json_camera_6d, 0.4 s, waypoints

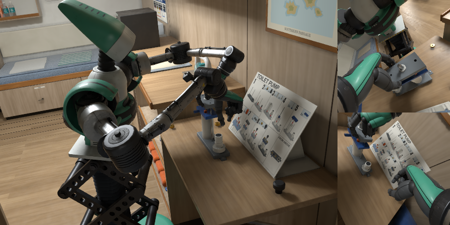R 198 27 1096, 10 90 42, 71 -36 60, 10, tips 15 29 124, 15 65 125, 7 43 74, -10 40 66, -22 39 59. L 170 -46 1342, 7 89 45, 97 -17 18, 50, tips 16 -14 124, 24 -79 125, 6 -79 125, -10 -43 56, -22 -41 51. Base. Camera 1550, -10 -90 -42
{"right": {"position": [0.198, 0.027, 1.096], "rotation": [-0.695, -0.240, 0.678, 0.712, -0.356, 0.605], "gripper": 0.010, "thumb": [0.015, 0.029, 0.124], "index": [0.015, 0.065, 0.125], "middle": [0.007, 0.043, 0.074], "ring": [-0.010, 0.040, 0.066], "little": [-0.022, 0.039, 0.059]}, "left": {"position": [0.170, -0.046, 1.342], "rotation": [-0.240, -0.424, 0.873, 0.968, -0.170, 0.184], "gripper": 0.050, "thumb": [0.016, -0.014, 0.124], "index": [0.024, -0.079, 0.125], "middle": [0.006, -0.079, 0.125], "ring": [-0.010, -0.043, 0.056], "little": [-0.022, -0.041, 0.051]}, "base": [0.000, 0.000, 0.000]}

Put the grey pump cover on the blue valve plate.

{"right": {"position": [0.198, 0.027, 1.096], "rotation": [-0.691, -0.241, 0.682, 0.716, -0.362, 0.597], "gripper": 0.010, "thumb": [0.015, 0.029, 0.124], "index": [0.015, 0.065, 0.125], "middle": [0.006, 0.043, 0.073], "ring": [-0.010, 0.040, 0.066], "little": [-0.022, 0.039, 0.059]}, "left": {"position": [0.171, -0.037, 1.346], "rotation": [-0.237, -0.438, 0.867, 0.969, -0.170, 0.179], "gripper": 0.035, "thumb": [0.018, -0.044, 0.117], "index": [0.023, -0.063, 0.122], "middle": [0.006, -0.065, 0.121], "ring": [-0.010, -0.043, 0.055], "little": [-0.021, -0.041, 0.051]}, "base": [0.000, 0.000, -0.001]}
